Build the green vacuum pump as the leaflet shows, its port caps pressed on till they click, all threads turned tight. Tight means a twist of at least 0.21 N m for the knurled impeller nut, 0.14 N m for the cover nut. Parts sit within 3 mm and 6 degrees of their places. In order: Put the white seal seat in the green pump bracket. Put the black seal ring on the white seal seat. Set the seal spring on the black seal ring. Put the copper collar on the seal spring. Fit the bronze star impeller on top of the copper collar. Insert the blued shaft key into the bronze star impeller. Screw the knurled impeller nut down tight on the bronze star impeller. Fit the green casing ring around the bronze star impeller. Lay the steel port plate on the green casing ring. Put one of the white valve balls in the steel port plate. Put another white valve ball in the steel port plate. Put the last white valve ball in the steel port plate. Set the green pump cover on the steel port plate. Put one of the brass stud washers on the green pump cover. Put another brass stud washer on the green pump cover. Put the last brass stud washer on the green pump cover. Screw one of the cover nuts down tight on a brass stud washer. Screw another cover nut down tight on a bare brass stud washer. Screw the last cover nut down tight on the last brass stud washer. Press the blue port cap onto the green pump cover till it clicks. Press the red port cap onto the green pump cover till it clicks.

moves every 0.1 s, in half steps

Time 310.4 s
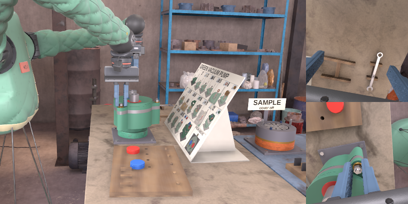C513 R477566511500600500405500470017e430473400 L481552610500600500482500598110e436510727

R501498502500428500500
R499496502500470500500
hold
hold
R496496501500500500490
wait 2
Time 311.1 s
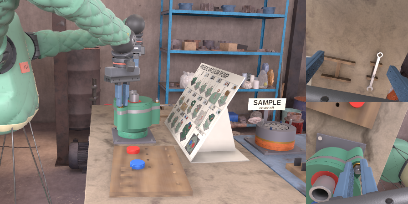C513 R477567512500600500419500441013e431475400 L481552610500600500482500598110e436510727

R494496500500548500500e508496506
R492496500500594500500
R490496501500618500500e504480513
R490496501500620500500e502478514
R490496503500620500500e503474516
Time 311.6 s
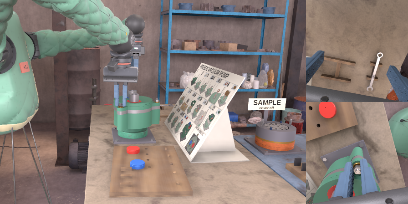C513 R476567511500600500400500509013e429472400 L481552610500600500482500598110e436510727

R491496505498620501500e507472519
R491496505500618500500e506470521
R491496507500618500500e509470523
R494496508500618500500e510466526
R496496507500612500510e510468528
